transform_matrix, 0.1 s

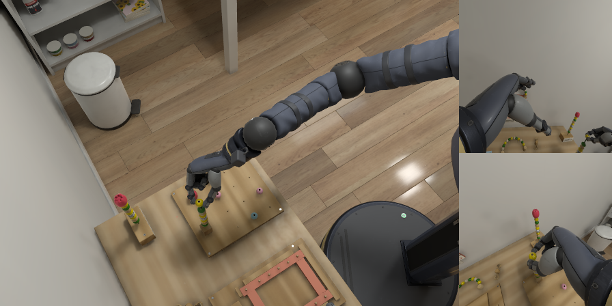R 700 21 228, 19 64 -74, 96 -29 0, 8, tips 15 29 124, 16 59 126, 7 44 69, -10 40 62, -21 40 56. L 479 311 411, 75 -54 -38, -66 -62 -42, 96, tips 15 12 123, 21 -106 124, 4 -106 125, -13 -107 122, -28 -104 102. Base. Camera 595 351 1154, 3 -44 -90, -100 -2 -3
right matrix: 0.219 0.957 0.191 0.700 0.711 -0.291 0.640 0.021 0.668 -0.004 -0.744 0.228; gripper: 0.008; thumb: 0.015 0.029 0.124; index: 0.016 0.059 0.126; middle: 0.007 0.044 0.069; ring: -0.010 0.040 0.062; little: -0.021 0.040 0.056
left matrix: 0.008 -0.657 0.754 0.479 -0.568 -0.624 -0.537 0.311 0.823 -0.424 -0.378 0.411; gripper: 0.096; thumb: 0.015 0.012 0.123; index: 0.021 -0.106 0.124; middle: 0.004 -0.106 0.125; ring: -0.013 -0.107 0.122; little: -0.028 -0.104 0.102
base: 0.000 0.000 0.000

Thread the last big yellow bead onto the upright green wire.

right matrix: 0.219 0.957 0.192 0.700 0.711 -0.291 0.640 0.021 0.668 -0.004 -0.745 0.216; gripper: 0.000; thumb: 0.016 0.033 0.123; index: 0.017 0.053 0.124; middle: 0.007 0.044 0.070; little: -0.021 0.039 0.056
left matrix: 0.008 -0.657 0.754 0.479 -0.568 -0.624 -0.537 0.311 0.823 -0.424 -0.378 0.410
